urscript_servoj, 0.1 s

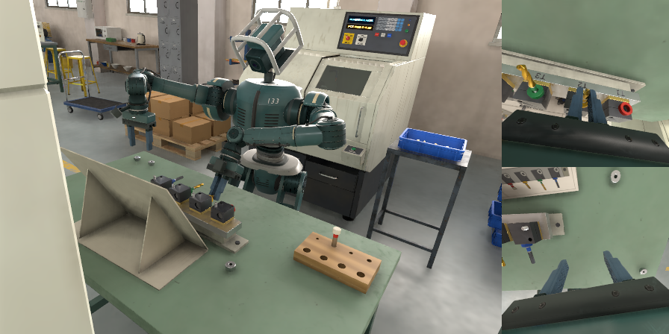R joints 115 61 -104 103 -77 96 41, 439 -313 182, 0 -1 -100, 0 -100 1, 66. L joints 97 23 -103 112 -124 74 -93, 487 19 90, 57 -9 -82, 17 98 1, 11. Torso joints 363. Base. Camera 1327 496 631, -84 -35 -41, -41 91 6
servoj([2.0127, 1.0728, -1.8071, 1.7997, -1.3391, 1.6799, 0.7165]) # right
rq_move(103) # right
servoj([1.6940, 0.4002, -1.7929, 1.9584, -2.1557, 1.2946, -1.6251]) # left
rq_move(230) # left
set_torso([0.363])
set_base([0.000, 0.000, 0.0000])

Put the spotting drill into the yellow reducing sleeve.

servoj([1.6943, 0.3975, -1.7922, 1.9518, -2.1541, 1.2922, -1.6287]) # left
rq_move(188) # left
set_base([0.000, 0.000, -0.0001])
